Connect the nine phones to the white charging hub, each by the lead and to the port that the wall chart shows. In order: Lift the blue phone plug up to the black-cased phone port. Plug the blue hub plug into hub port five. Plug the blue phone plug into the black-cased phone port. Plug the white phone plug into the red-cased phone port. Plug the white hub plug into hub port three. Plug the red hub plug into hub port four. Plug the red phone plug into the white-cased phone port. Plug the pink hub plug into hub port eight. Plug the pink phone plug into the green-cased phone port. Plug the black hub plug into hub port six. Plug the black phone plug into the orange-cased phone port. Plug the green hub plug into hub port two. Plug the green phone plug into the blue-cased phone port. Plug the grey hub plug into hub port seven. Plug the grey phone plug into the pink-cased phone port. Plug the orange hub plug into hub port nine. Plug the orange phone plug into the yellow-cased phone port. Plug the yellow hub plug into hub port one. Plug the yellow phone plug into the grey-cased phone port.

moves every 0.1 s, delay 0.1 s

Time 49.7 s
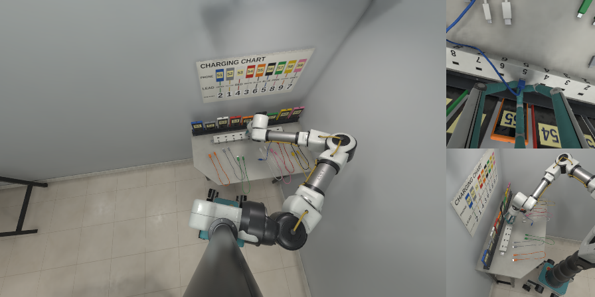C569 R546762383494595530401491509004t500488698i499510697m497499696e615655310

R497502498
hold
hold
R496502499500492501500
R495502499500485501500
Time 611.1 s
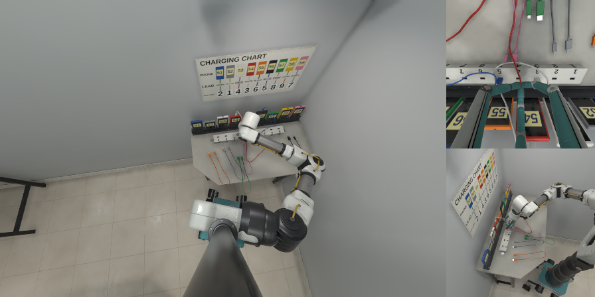C569 R532750376495596527407486534000t500496700i505503701m494504701e607698303

R498501502503500500500t500514495i485491493m518489492
R498503504506501500500t500513495i486491493m516490493
R498506507508501501500t500512496i487492494m515490494
R497507508509500501500t500511496i488492495m514491494
R497509508508500501500i488493495
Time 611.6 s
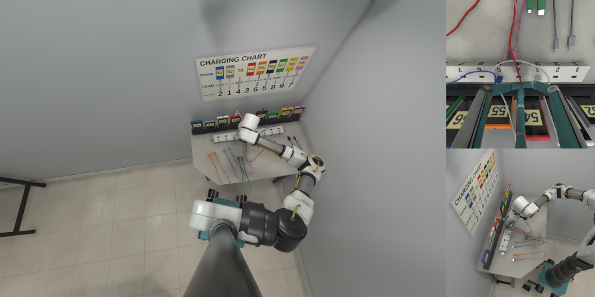C569 R531751378495595532407484534000t500496700i505503701m494504701e607699302

R496508507506500501500i489493495
R497507506504500500500t500510496
R497505505503500500500m513492495
R497502506
R497499508t500510497
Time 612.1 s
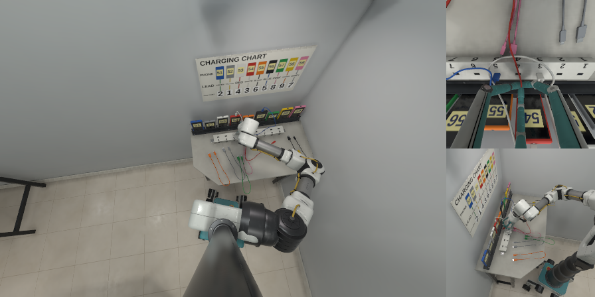C569 R530754381494592540407480532000t500495700i505503701m494504701e607702300

R497496508501500500500
R498495507502500500500
R498495506503500500500
R498496506503500501500
R498497507503500501500
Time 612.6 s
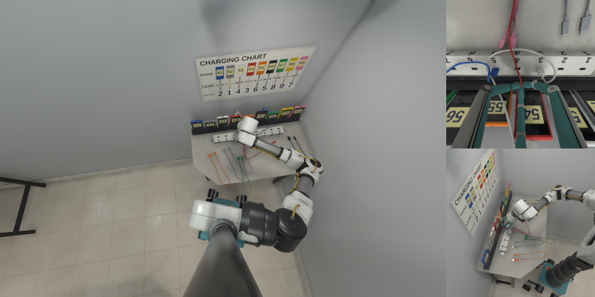C569 R530753385494590542407479532000t500496701i505504701m494505701e606702301

R498497507503500500500
R498498507503500500500
R498498506503500500500
R498499504
hold
